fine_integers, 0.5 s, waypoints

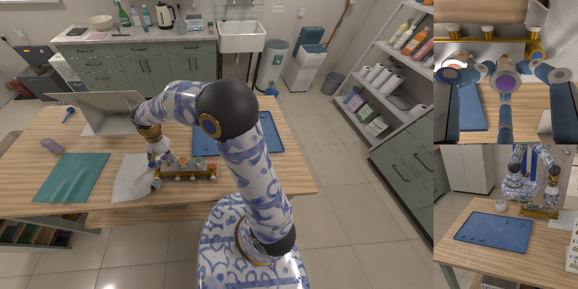R 370 343 1009, 0 1 -100, 54 84 1, 33, tips 0 -25 146, 22 13 146, -21 12 146. Base. Head -4 54. Camera 13 146 1588, 59 -4 -81, -7 -100 0
37011,34263,100892,-8815,-30098,-108,3343,0,-2465,14585,2175,1307,14572,-2114,1164,14613,0,0,0,-698,9431

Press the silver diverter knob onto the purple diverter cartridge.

36985,34248,99290,-8816,-30096,-105,1883,0,302,13075,-1177,-589,12264,1437,-825,12007,3,7,7,-602,9371
